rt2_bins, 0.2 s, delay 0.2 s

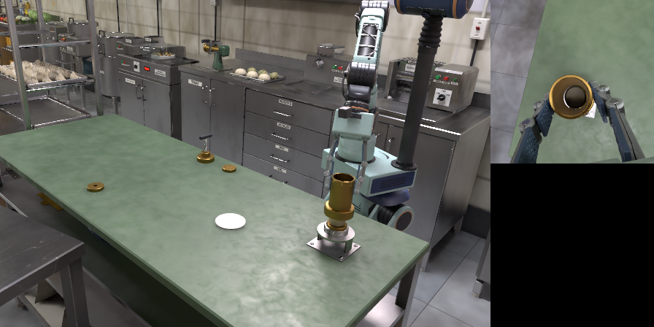R 402 377 185, 32 32 -89, 71 -70 0, 57. Base. Camera 1075 1136 644, -42 -82 -39, -90 44 4

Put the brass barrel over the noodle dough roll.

0 128 128 122 128 128 128 171 128 128 128
